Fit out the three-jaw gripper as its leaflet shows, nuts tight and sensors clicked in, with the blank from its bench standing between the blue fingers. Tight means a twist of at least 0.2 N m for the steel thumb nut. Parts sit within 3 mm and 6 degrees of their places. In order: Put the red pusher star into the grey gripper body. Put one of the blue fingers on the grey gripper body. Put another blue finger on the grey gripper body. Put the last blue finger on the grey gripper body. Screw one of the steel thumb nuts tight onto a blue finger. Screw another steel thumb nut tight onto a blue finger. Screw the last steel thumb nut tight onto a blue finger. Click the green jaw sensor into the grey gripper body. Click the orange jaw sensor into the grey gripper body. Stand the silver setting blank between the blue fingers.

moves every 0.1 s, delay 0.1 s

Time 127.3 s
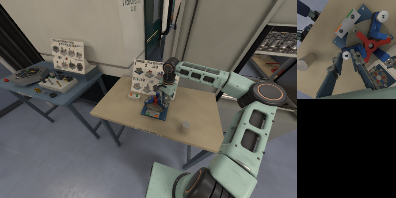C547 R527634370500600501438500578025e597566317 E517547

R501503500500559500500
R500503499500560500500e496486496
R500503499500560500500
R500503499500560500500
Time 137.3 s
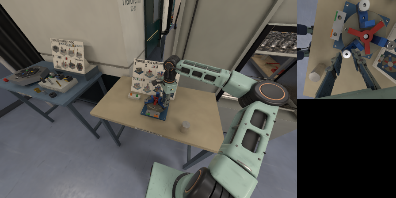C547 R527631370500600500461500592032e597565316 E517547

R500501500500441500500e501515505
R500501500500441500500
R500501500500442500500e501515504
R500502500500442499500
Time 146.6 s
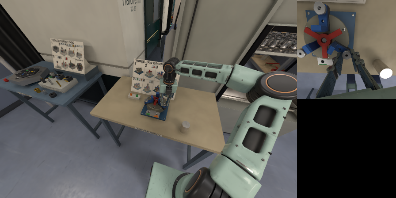C547 R527634370499600501599501488025e594554313 E517547

R499500499499559499500e489481496
R499500499500559499500
R500500500500559500500
R500500500500559500500e486481494
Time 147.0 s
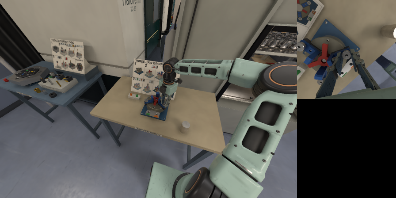C547 R527634370500600500552500415025e589546311 E517547

R500500500500554500500
R500500500500534500500
hold
R500500500500502499500
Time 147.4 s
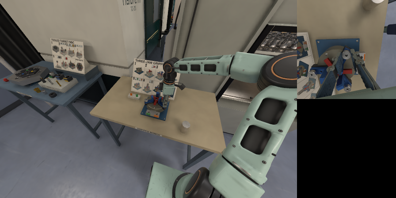C547 R527634370499600501492500400025e585538308 E517547

hold
hold
R500498500500499500510
R500496500500495500507
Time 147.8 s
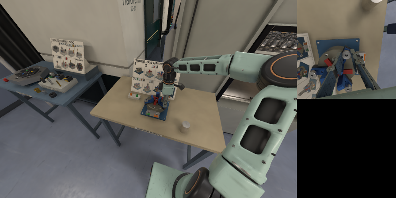C547 R527634370500600501491501400025e584538308 E517547

R500494500500475500500e508508502
R500495500499453500500e514517505
R500498500499444500500e514520507
R500500500500442500500
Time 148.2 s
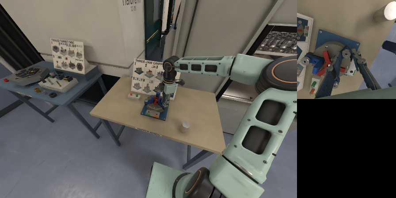C547 R527632370500600500539500408032e587541309 E517547

R500500500500441500500e512521506
R500500500500441500500
R500500500500442500500
R500500500500441500500e508520507
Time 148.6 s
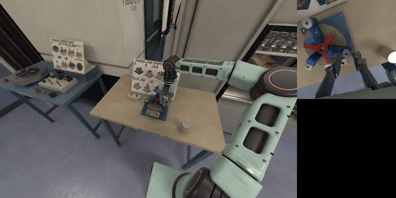C547 R527631370500600500596500473032e592550311 E517547

R500501500500441500500
R500501500500442500500e506520507
R499500500500442500500
R499500500500441500500e504519506
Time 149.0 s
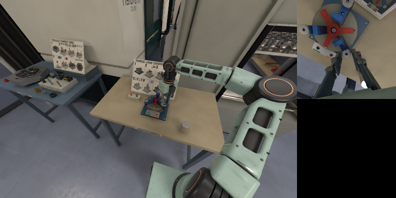C547 R527632370500600500581500558032e596559314 E517547

R500501500500441500500
R500501500500441500500
R500500500500441499500e501515505
R500500500500442499500
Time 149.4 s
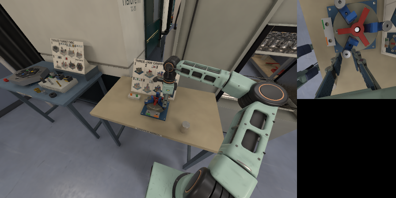C547 R527632370500600500505500600032e597566316 E517547

R500500501500441500500e502516504
R500500500499441500500
R500501500500442500500
R500501500500441500500e501513503
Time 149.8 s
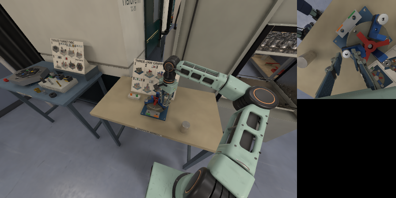C547 R527632370500600500425500566032e598572318 E517547

R500501500500442500500e500507502
R500503500500441500500e499497500
R500504499500441499500
R500504500500446499500
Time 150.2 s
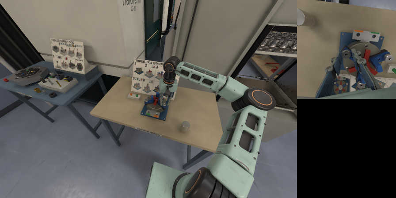C547 R527633370500600500401500483032e598575319 E517547

R500503500500466500500e500509502
R500501500500488500500
hold
hold
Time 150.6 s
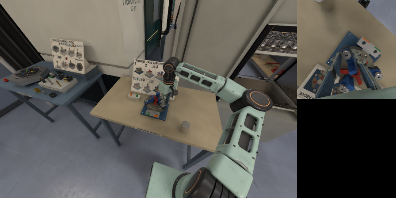C547 R527634370500600500417500444032e598577319 E517547

R500501500500500500468
R500502500500504500500
R500502500500525500500
R500501500500548500500e500492498
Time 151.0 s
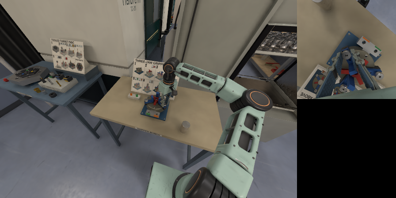C547 R527634370500600500413500451026e598577319 E517547

R500501500500557500500
R500501500500559500500e500489497
R500501500500559500500
R500501500500559500500e500488496
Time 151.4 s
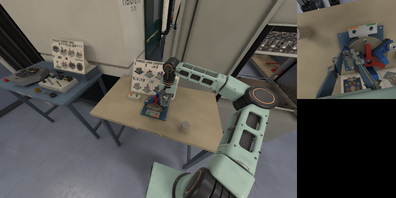C547 R527634370500600500406500533026e598572318 E517547

R500501500500559500500
R500501500500559500500e499487496
R500501500500560500500
R500500500500558500500e498486496
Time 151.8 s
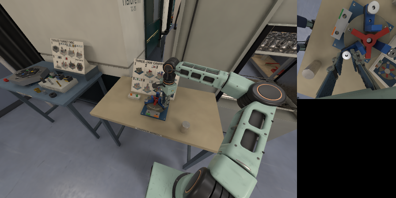C547 R527634370500600500468500595026e597566317 E517547

R500500500500558500500
R500500500500559500500e496484495
R500500500500559500500
R500500499500558499500e494483495
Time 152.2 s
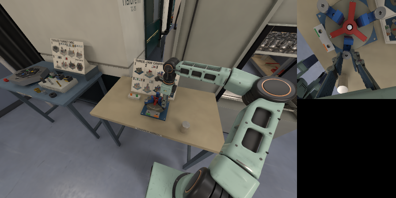C547 R527634370499600500554500584026e595559315 E517547

R500500499500558499500
R500500499500560499500
R500500499500558499500e491481495
R500500499500558499500
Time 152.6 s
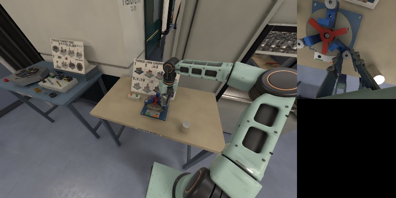C547 R527634370500600500599500511026e592551312 E517547

R500500499500559500500
R500500500500559500500e488481494
R500500500500559499500
R500500501500560499500e484480495
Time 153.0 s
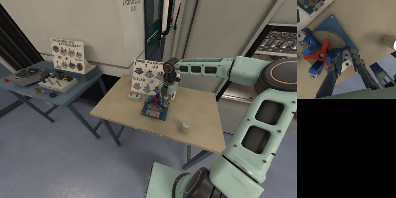C547 R527634370499600500571501430026e588542309 E517547

R500500500500560500500
R500499500500555500500
R501499500500536500500
hold
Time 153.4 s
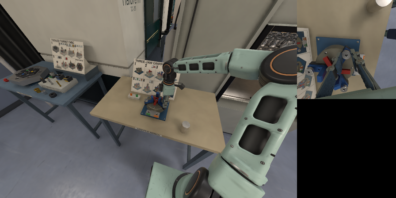C547 R527634370500600501503501400026e580534306 E517547

hold
hold
R500499500499510500500
R500499500499518500500e496497500
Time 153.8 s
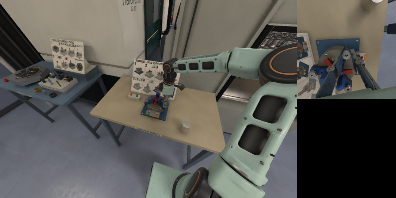C547 R527634370500600501490500400025e579533306 E517547

R499499500500514500500
hold
hold
hold
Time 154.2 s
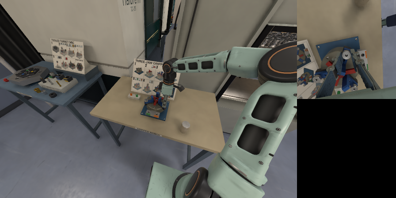C547 R527634370500600500475500403025e578532306 E517547

hold
hold
hold
hold
R500499499500501500510
R500499499500501500507
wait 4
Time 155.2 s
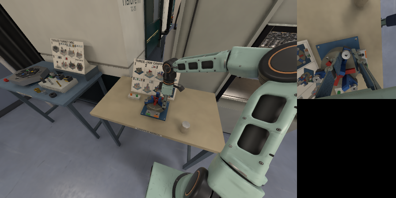C547 R527634370500600500475500403033e578532306 E517547

R500497501
R500491500
R499483501500499500500
R498475503500497499500
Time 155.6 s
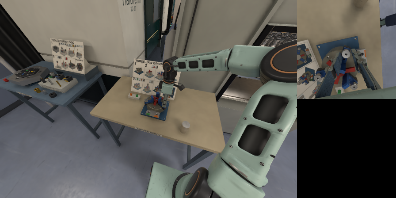C547 R527631370500600500475500403033e578531305 E517547

R492473510499491497500
R483479520499482493500
R474487532500471490500e470517535
R466494541501462486500e460525542
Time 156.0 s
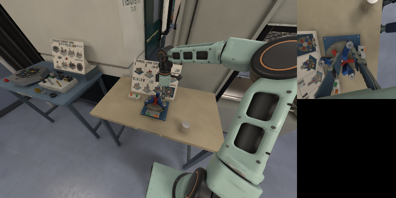C547 R522621377507600500495501400033e573530308 E517547

R462500546503458485500
R459502547506456485500
R458506542509455486500
R455513532511456488500
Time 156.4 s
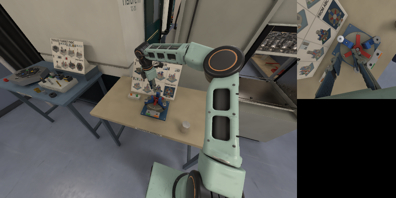C547 R505620396524596515555499417033e554541324 E517547

R453522520513458491500
R451530509514459493500
R452534501513462495500e497505504
R457534498511467497500e500508505
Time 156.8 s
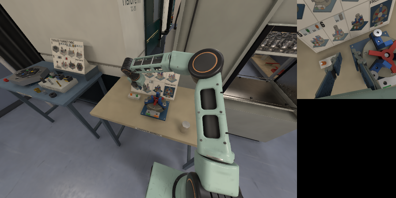C547 R485631403518587546593499464033e544544327 E517547

R469529497508475500500e501508505
R482521497505485501500e502506503
R491512498503493501500e502504502
hold
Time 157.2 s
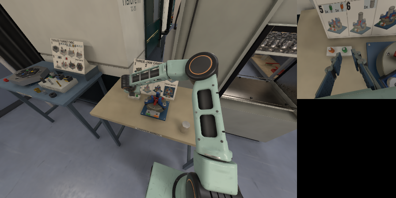C547 R473641402504581558600500494033e544547329 E517547

hold
hold
R500501500
hold
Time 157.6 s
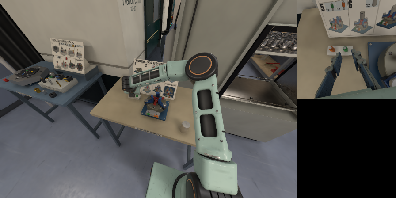C547 R473642402503581558600500495033e544547330 E517547

R500502500
hold
R500501500
hold
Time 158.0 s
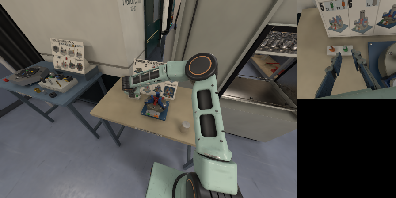C547 R473643402503581558600500495033e544548330 E517547

hold
R499505506500499500505
R498511512
R498520517
R499524520
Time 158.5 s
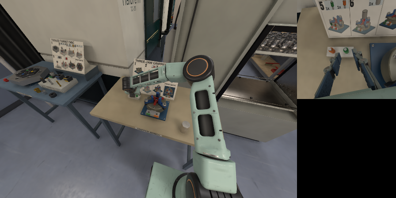C547 R472646406502581558600500496038e543550331 E517547

R501522517
R500515511500500500500
R500507505
hold
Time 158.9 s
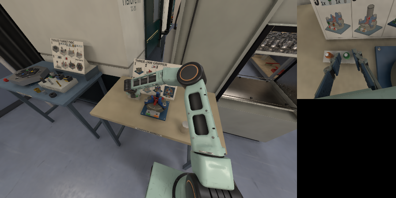C547 R472654412503582558600500496038e540558335 E517547

hold
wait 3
R500499500
hold
hold
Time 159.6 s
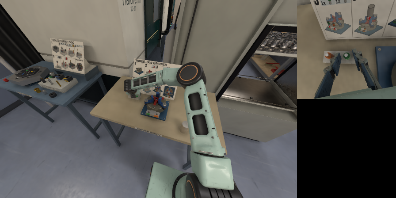C547 R472654412503581558600500496038e540558335 E517547

hold
R500500500500500500462
hold
hold
hold
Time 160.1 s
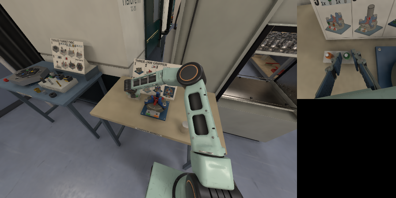C547 R472654412503581558600500496032e540558335 E517547

hold
hold
R500496500
R500489500
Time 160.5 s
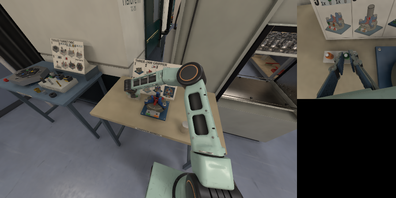C547 R472654412503581558600500496017e540558335 E517547

R501480498
R502470495
R504468485
R506472469e514474485
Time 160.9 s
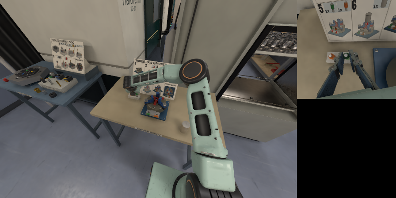C547 R473648411502581558600500496017e542553332 E517547

R511480454
R514486443
R515489437
R516490436e513468471
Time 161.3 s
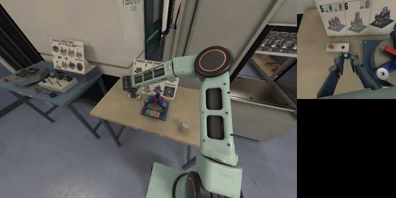C547 R477636392502581559600501496017e549539323 E517547

R523492441e516471469
R533495453e520474467
R538500467e522480470
R537507481e521489479
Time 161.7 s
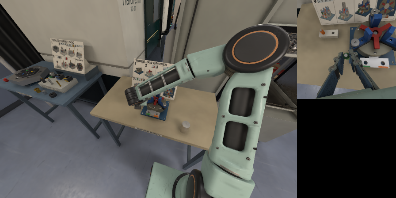C547 R487632368502581559600500496017e556525309 E517547

R528512492
R514513497
R504509499
R501504500
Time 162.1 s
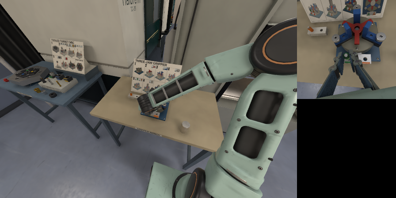C547 R499636362502581558600500496017e563523304 E517547

hold
R500500500
hold
hold
R500502500
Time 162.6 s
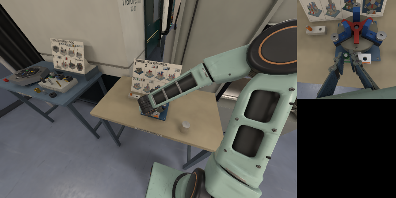C547 R499637362502581558600500496017e563524305 E517547

R499505500
R499509500
R500511501
R500513501
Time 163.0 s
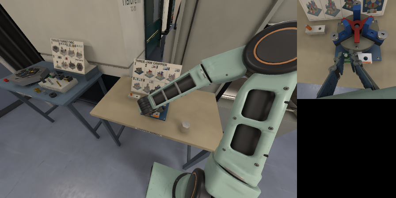C547 R499640362502581558600500496017e562525307 E517547

R500513501
R500512501
R500509502499500500500
R500510503
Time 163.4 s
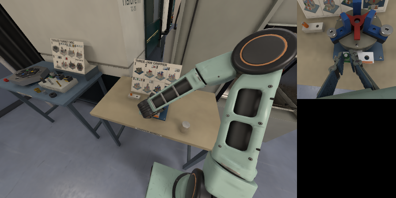C547 R499645363503581558600500496017e561528311 E517547

R500511503498500500500
R500511503
hold
hold
R500506502499500500500
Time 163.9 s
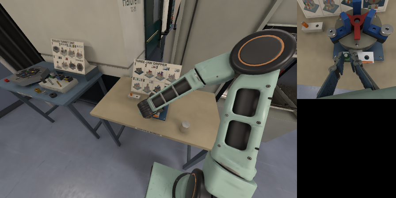C546 R499645363503581558600500496017e561529312 E517547

R500502501500500500500
R500499500e503501500
R500497500e503500499
R500497500501500500500
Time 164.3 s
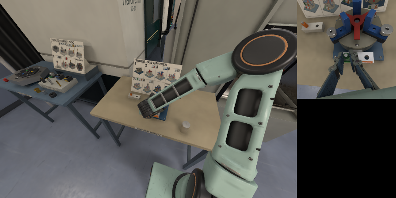C547 R499645362503582558600500496017e562528311 E517547

hold
hold
R500497499501500500518
hold
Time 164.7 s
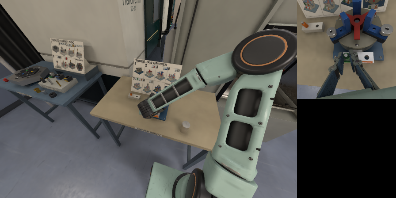C547 R499645362503581558600500496018e562529311 E517547

hold
hold
R500500500
R500495497
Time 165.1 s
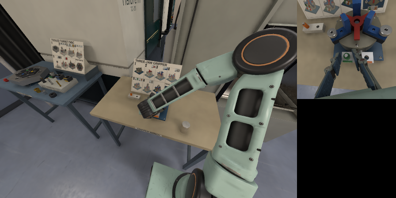C547 R499644362503581559600500496035e562528311 E517547

R500488495
R498479494499499500500
R494472498
R485473511499497500500e500492489
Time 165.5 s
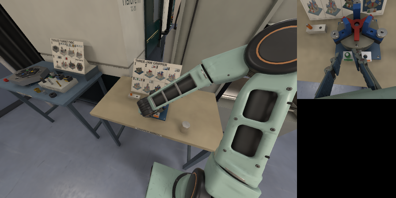C547 R499637360502581558600500496035e562524305 E517547

R476477527498495500500e499504506
R469483541497494500500e495515521
R464486549497493500500e491522531
R463492552497492500500e487528536
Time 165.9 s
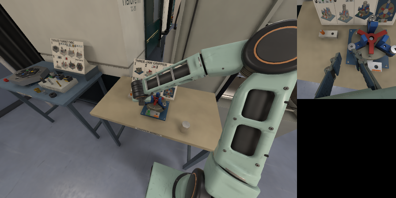C547 R487627374498583555600500504035e561524306 E517547

R464499552497492500500e483532537
R465512550498493500500e478537537
R467523546499493500500
R470530541499494500500
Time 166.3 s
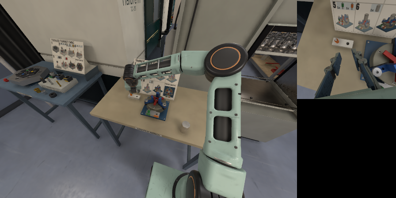C547 R471629396493586550599499515035e553539323 E517547

R476531534499495500500
R484525523500496501500
R492516512
R497507504
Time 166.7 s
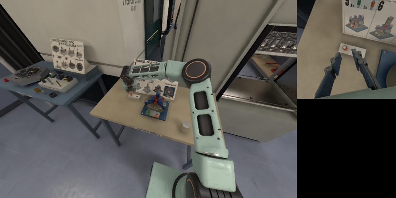C547 R462641408490588547598500521035e543554333 E517547

hold
hold
hold
R499506504500500500503
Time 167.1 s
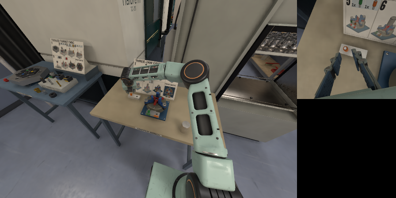C547 R462642409489587548598500522035e542555334 E517547

R498512508
R496520513
R495525515
R497522513
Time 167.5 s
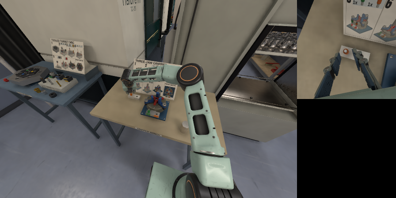C547 R460648413489587547598500522038e540559336 E517547

R497515509501500500500
R499507504
hold
R500500500
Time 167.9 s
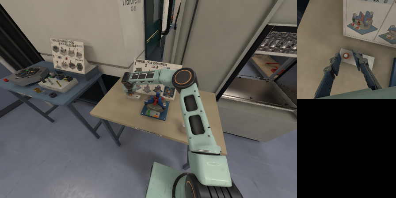C547 R460654416490587548598500522038e537565338 E517547

hold
R500500500500500500461
hold
hold
hold
